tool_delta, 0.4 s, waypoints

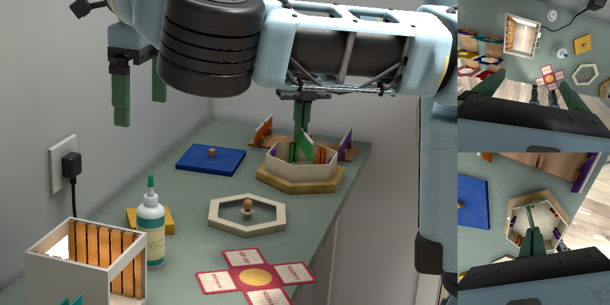R 180 554 1563, 1 100 0, 98 -1 18, 3. L -109 337 1023, 0 100 0, 33 0 94, 110. Base. Camera 661, 2 37 93, 100 -4 0

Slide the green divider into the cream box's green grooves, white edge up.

R503501507500500500497 B500500500
